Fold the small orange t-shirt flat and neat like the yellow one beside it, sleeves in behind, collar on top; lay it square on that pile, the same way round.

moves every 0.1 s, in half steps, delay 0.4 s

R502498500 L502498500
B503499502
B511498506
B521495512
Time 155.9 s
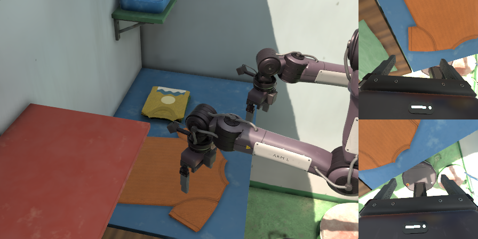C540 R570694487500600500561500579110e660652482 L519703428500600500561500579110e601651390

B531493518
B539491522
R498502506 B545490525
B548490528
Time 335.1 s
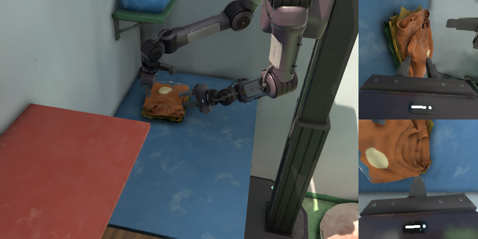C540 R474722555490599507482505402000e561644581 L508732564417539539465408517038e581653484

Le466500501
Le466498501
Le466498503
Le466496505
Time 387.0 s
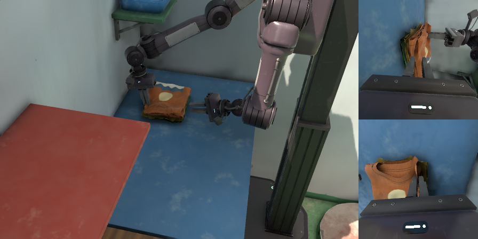C540 R472734558521597489404522518004e541641576 L517731549414531540473405516017e565667463

R512498502
R512498502
R510496502
R508496500
R508498500
hold
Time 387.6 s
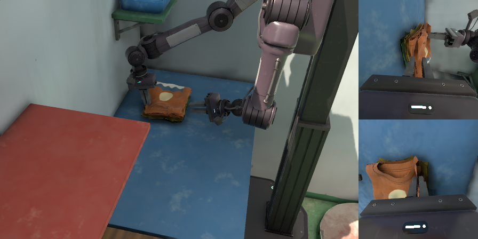C540 R473734558521597489404522518004e544644576 L517731549414531540473405516017e565667463

hold
hold
hold
hold
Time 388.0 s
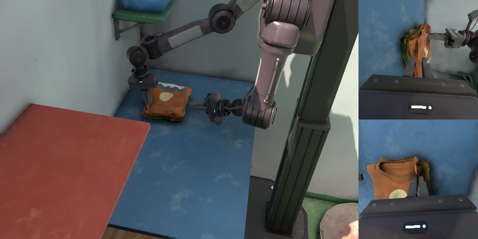C540 R474734558521597489404522518004e545645576 L517731549414531540473405516017e565667463

R504496500500500500525
hold
hold
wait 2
R502498500
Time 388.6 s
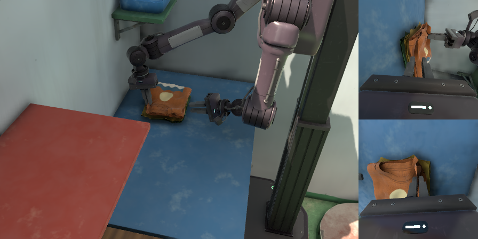C540 R474734558521597489404522518004e545645576 L517731549414531540473405516017e565667463

hold
R502496500
R504492500
R504488502
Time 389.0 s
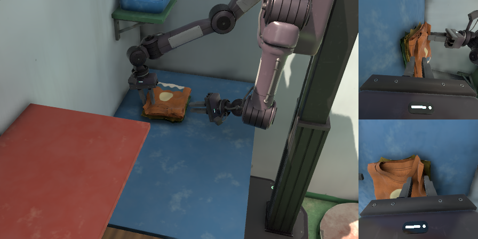C540 R474734558521597489404522518029e545645576 L517731549414531540473405516017e565667463

R504488502
R502482502
R502478500
R502478500
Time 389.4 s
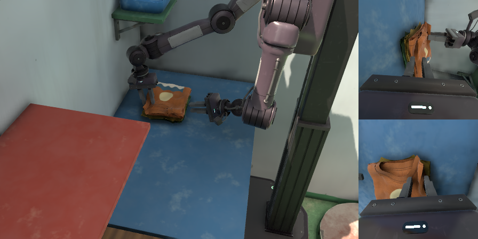C540 R474733558521597489404522518029e545645576 L517731549414531540473405516017e565667463

R502480502
R504480504504500500500
R504482508508498502500
R506482512512498504500
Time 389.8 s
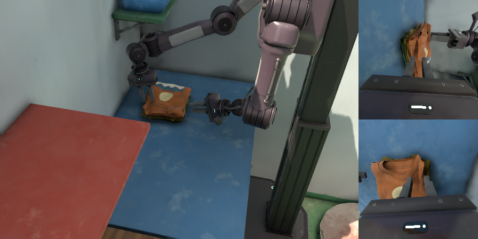C540 R474730559521597489404522518029e547647576 L517731549414531540473405516017e565667463

R509482514514498505500
R511484514518498507500
R511484516520498509500
R511484516522496509500
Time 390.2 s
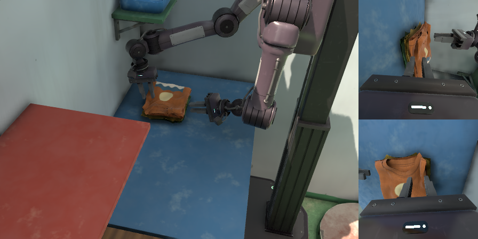C540 R474726560520598492404521518029e549649576 L517731549414531540473405516017e565667463

R509486516520496507500
R509488516518498505500
R508490512516498505500
R506492508512498506500
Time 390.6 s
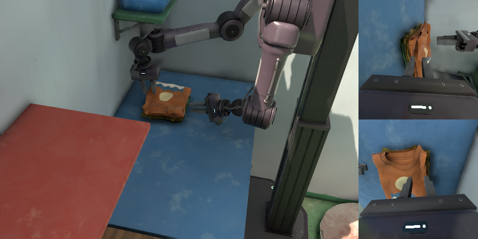C540 R476722563514599508403512519029e555654578 L517731549414531540473405516017e565667463

R504496506
R504498502502500500500
hold
hold
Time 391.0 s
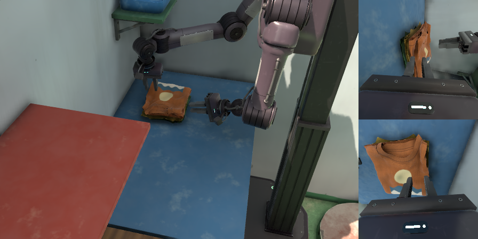C540 R477720566509597521402505518029e558656581 L517731549414531540473405516017e565667463

hold
R502500506502500500485
R505500514
R507502524504500498500
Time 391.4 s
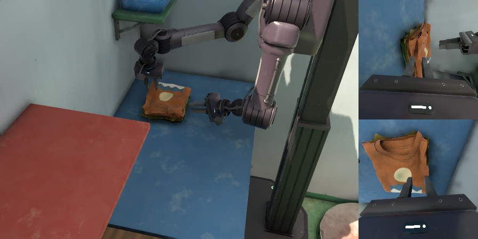C540 R477720566508597523402504518029e558656582 L517731549414531540473405516017e565667463

R507506532504500498500
R507508538506500498500
R509508540506500496500
R509508538504500496500
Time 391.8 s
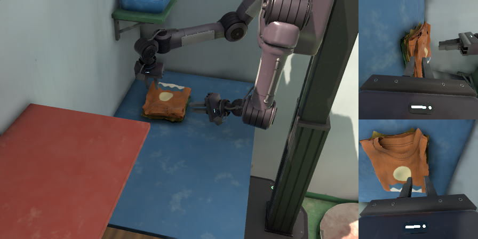C540 R478720568509597524402504518029e558656582 L517731549414531540473405516017e565667463

R507510536
R507516530502500500500
R507518526
R505520524
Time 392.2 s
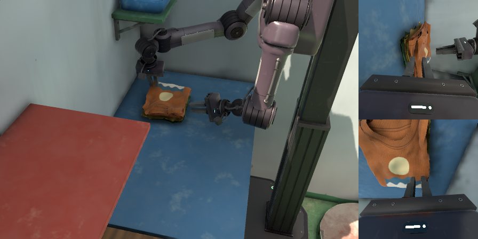C540 R479722578512595528402507518014e558656586 L517731549414531540473405516017e565667463

R505522518
R502520510
R500516506
R500514504
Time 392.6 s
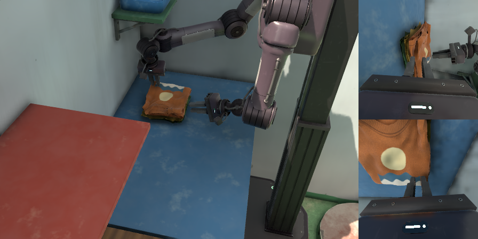C540 R480726583512595529402507518014e559656589 L517731549414531540473405516017e565667463

R500516502
R500516502
R500514502
R500512500
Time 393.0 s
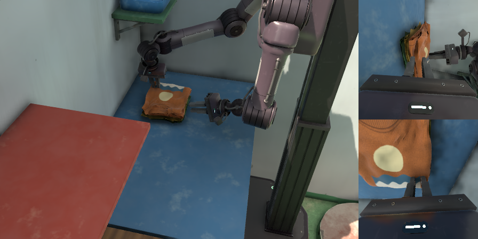C540 R480731586512595529402507518014e558656590 L517731549414531540473405516017e565667463

R500510500
R500506500
R500504500
hold
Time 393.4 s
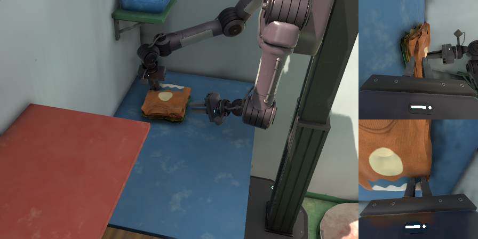C540 R480735586512595529402507518014e556655590 L517731549414531540473405516017e565667463

hold
hold
hold
hold
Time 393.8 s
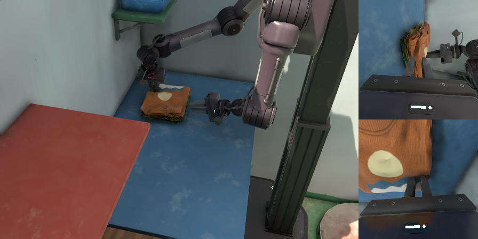C540 R479736586512595529402507518014e555654589 L517731549414531540473405516017e565667463

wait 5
R502496498
R502492498
R504488498
R504484498
R502480498
R502478498
R504478496
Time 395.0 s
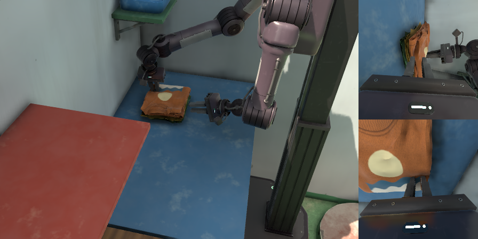C540 R479735586512595529402507518014e556654589 L517731549414531540473405516017e565667463

R504480494
R504480492
R504478490
R506478488502500502500
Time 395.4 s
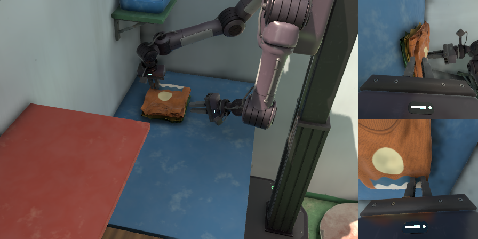C540 R479731586512595529402507518014e557655590 L517731549414531540473405516017e565667463

R505478484504500504500
R505478484504500502500
R505480486504500502500
R506484488
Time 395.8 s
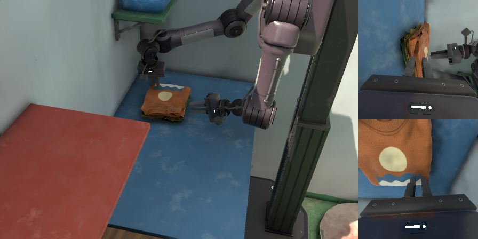C540 R480727584512595529402506518014e558656589 L517731549414531540473405516017e565667463

R504488492502500502500
hold
hold
hold
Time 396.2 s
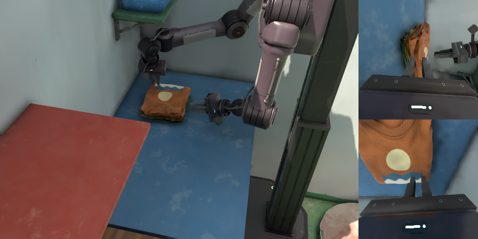C540 R481722580510594532402504518014e560657589 L517731549414531540473405516017e565667463

hold
R512500500498500500500
R526502499496500502500
R542504500494500502500
R554504502492500504500
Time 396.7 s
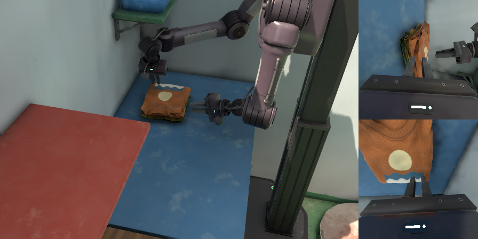C540 R481721580509594533402503518014e560657589 L517731549414531540473405516017e565667463

R560506504492500504500
R562508504492500504500
R558510502494500502500
R550512500496500502500
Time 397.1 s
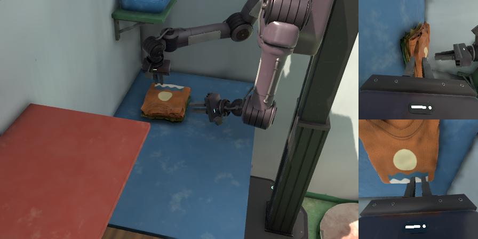C540 R486722580508595530402503518014e566660590 L517731549414531540473405516017e565667463

R540516499
R534520499
R526522499
R520522501
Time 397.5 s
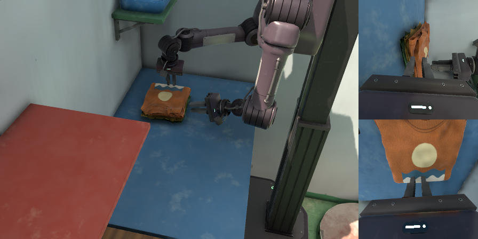C540 R499724580505597525402501518014e581666591 L518731549414531540473405516017e565667463

R514520499
R510518500
R508516500
R506516500
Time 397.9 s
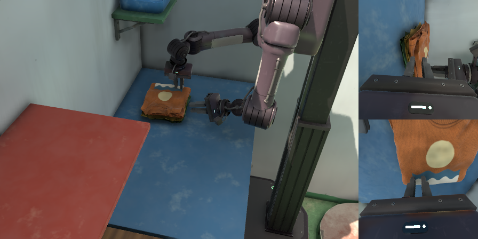C540 R506729580504597524402500518014e589667594 L517731549414531540473405516017e565667463

R506514500
R504512500
R504508500
R502504500
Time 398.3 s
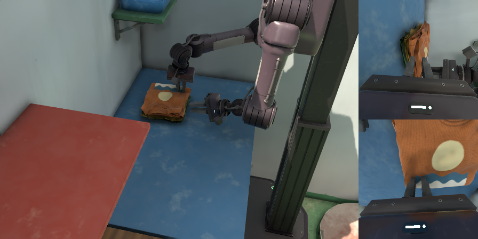C540 R508732581504597524402500518014e590667595 L517731549414531540473405516017e564667463

hold
hold
R502492496
R500482494
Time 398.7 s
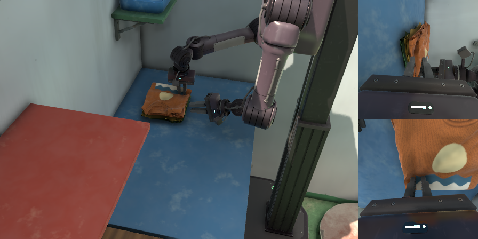C540 R509735581504597524402500518014e590666596 L517731549414531540473405516017e565667463

R500472492
R498466490
R497470486
R497476484
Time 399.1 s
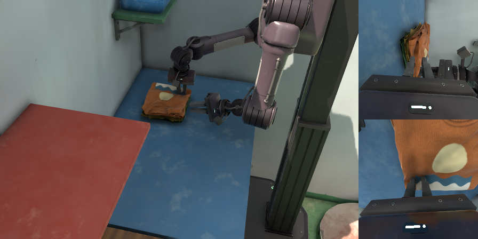C540 R509735581504597524402500518014e590666596 L517731549414531540473405516017e565667463

R495486478496500500500
R491494470494500500500
R491500464492500500500
R489500460488500502500
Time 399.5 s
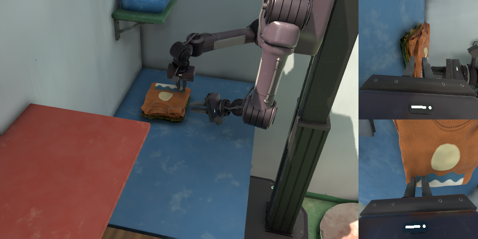C540 R508728578504597524402500518014e590667593 L517731549414531540473405516017e565667463

R491498462490500502500
R495500466492500502500
R497504472
R499510478
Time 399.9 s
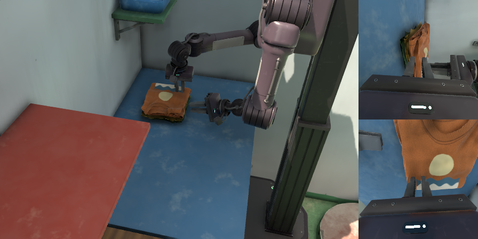C540 R506727572504598520402501518014e588667590 L517731549414531540473405516017e565667463

R499514484
R500516488
R502516492
R504516496
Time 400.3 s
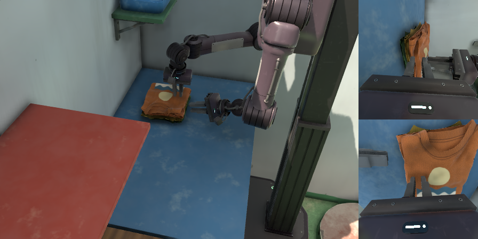C540 R504728564503599514402500518014e586667586 L517731549414531540473405516017e565667463

R506516498
R508516500
R508514498
R508512498
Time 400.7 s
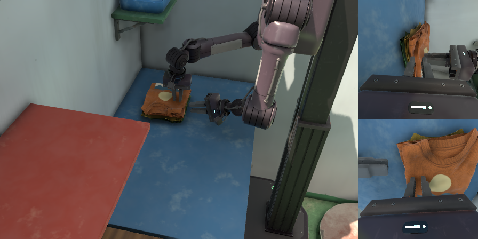C540 R504732562503599514402500518014e585667587 L517731549414531540473405516017e565667463

R506510498
R504506500
R504502500
hold
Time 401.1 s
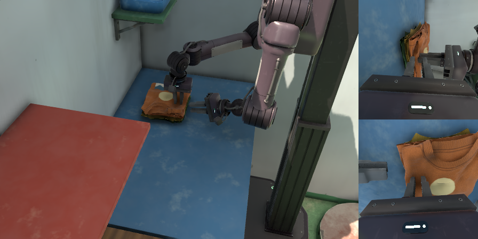C540 R505735562503599514402500518014e585667587 L517731549414531540473405516017e565667463

R502494500
R500488500
R500482498
R500476498
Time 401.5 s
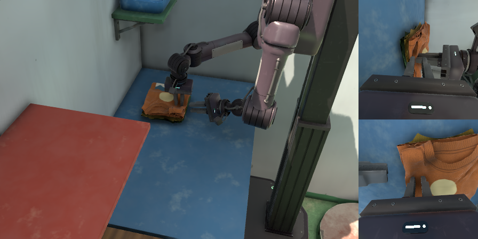C540 R506737562503599514402500518014e586667588 L517731549414531540473405516017e565667463

R500472498
R498474498
R494474498
R486474497
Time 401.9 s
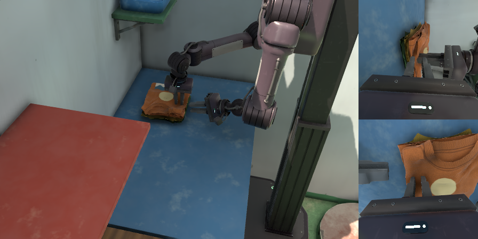C540 R506735562503599514402500518014e586667587 L517731549414531540473405516017e565667463

R476472497
R470474497
R470476499
R472478499
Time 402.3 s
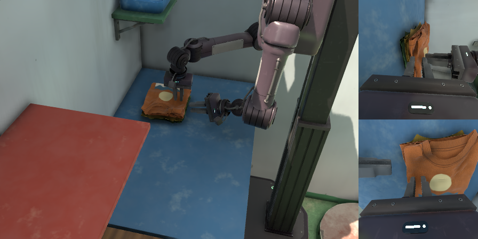C540 R504728561503599514402500518014e585667585 L517731549414531540473405516017e565667463

R478482499
R486488501
R492492500
hold
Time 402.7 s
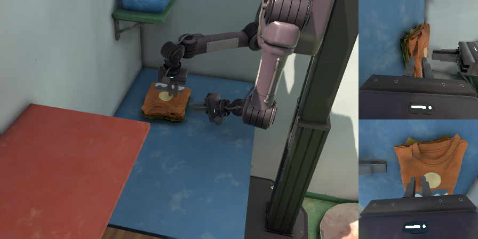C540 R499724561503599514402501518014e581666583 L517731549414531540473405516017e565667463

hold
R496504504
R486510513502500500500
R477516521504500500500
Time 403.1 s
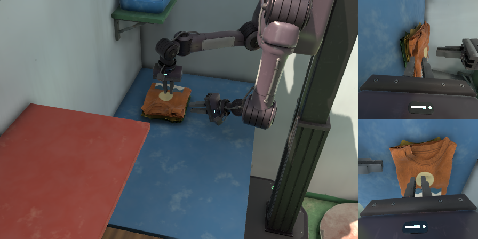C540 R494721561503599514402500518014e577665582 L517731549414531540473405516017e565667463

R471520525504500500500
R473522523
R477522519502500502500
R484520513
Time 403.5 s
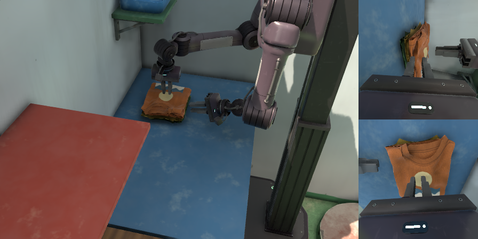C540 R492722563503599515402500518014e576665582 L518731549414531540473405516017e565667463

R492516508
R496516504500500500500
R498516504
R500516502
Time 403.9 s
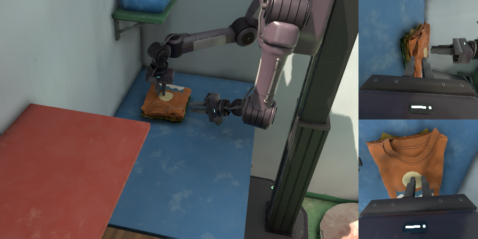C540 R486728568503599517402500518014e569662585 L517731549414531540473405516017e565667463

R502518500
R502518500
R502516500
R502512500
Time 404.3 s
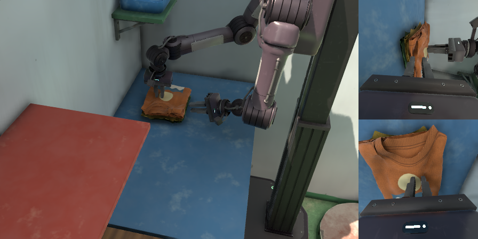C540 R485732568503599517402500518014e567661586 L517731549414531540473405516017e565667463

R502508500
R502504500
hold
R502490500
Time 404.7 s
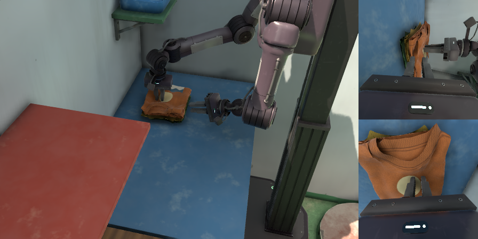C540 R485736568503599517402500518014e566661586 L517731549414531540473405516017e565667463

R502480502
R502472506
R502466510
R504468512
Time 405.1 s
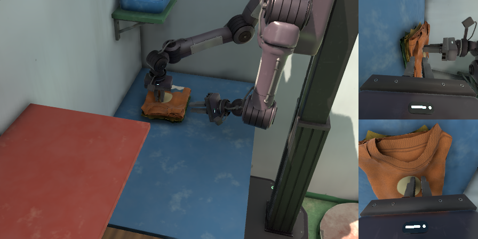C540 R485736568503599517402500518014e566661586 L517731549414531540473405516017e565667463

R505476514
R505486522504500500500
R505492532508500498500
R506496542514500497500
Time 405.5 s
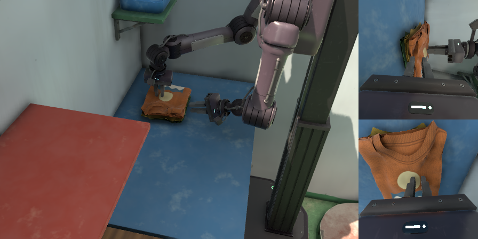C540 R485730570503599517402500518014e568661586 L517731549414531540473405516017e565667463

R508498550516500497500
R508498546514500497500
R507498538510500498500
R507504526
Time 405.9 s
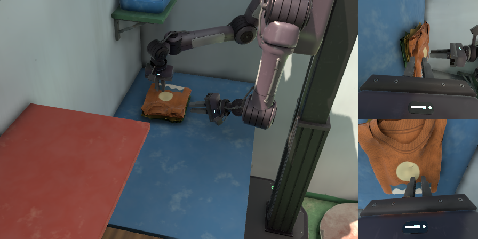C540 R486727577504597523402500518014e568662589 L517731549414531540473405516017e565667463

R507510518502500500500
R504514512
R502516508
R502516504
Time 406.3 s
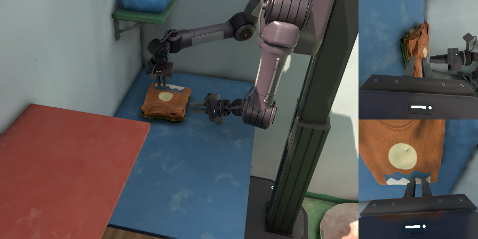C540 R487728586506595530402500518014e569661594 L517731549414531540473405516017e565667463

R502516502
R502516502
R502516502
R502512500
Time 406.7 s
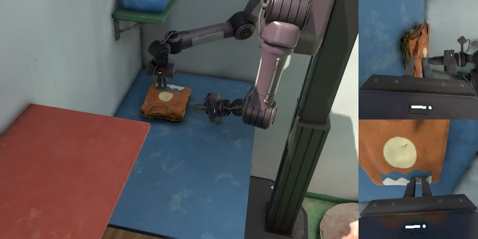C540 R487731588506595530402500518014e569661595 L517731549414531540473405516017e565667463

R502508500
R502504498
hold
R502494498
